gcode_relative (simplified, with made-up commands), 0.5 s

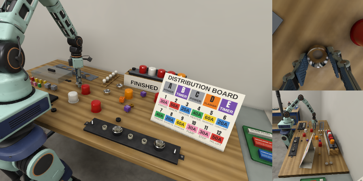R 495 84 26, -1 0 -100, -66 -75 1, 45. Base. Camera -302 -611 558, 82 29 -49, 37 -93 8

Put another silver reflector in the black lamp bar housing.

G91 G1 X-22.0 Y-31.6 Z59.4 A0.0 B-0.2 C-1.0 S40.2
